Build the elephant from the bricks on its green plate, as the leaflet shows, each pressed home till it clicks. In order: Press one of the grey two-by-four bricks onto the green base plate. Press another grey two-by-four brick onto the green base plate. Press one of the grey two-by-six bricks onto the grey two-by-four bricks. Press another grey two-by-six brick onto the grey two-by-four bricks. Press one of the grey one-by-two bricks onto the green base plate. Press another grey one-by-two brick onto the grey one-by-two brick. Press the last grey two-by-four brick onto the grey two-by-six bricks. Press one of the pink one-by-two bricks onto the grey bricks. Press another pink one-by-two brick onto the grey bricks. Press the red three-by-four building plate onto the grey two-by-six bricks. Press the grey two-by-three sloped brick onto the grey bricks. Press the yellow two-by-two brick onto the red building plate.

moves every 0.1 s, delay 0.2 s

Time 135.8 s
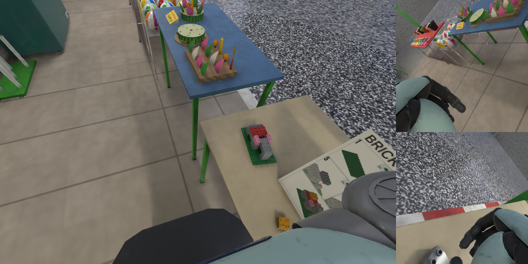C556 R671637290499600500571501430007t515525590i515553591m506536562e625532279 L384550277500600500499500400028t513489604i513433605m505463562e375540190

hold
hold
Rt500499503i500502504m499500503
Rt500491510i498512511m499501513
Rt500479514i500524513m498515532
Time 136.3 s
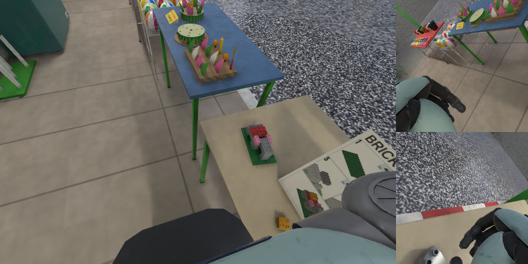C556 R671638290499600500571501430007t515525590i515553591m506536562e626532278 L384550277500600500499500400028t513489604i513433605m505463562e375540190

Rt499470511i501529509m498543540
Rt499473504i502523502m499548530
Rt498483499i504513499m500539512
Rm500521501
